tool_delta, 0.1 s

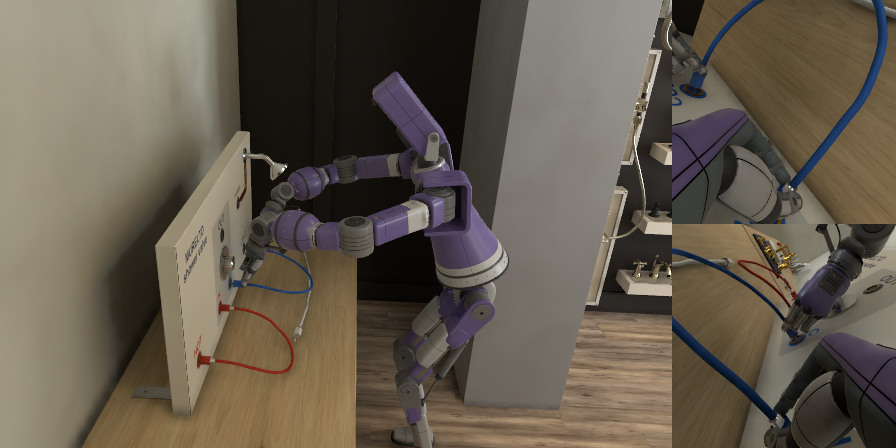R -243 919 1796, -44 87 -22, -3 -26 -97, 6, tips 15 28 124, 16 54 126, 6 44 74, -10 40 66. L -253 920 1557, -46 81 -36, -3 -42 -91, 1, tips 18 -38 124, 16 -64 125, 6 -43 74, -10 -40 65. Base. Camera 1875, 1 42 91, 100 -3 0

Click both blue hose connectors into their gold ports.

R491496503500500500494t502518495i503483492m500500497r500500497 L492500503500500500499t499483493i502517494m500500497r500500497 B500500500
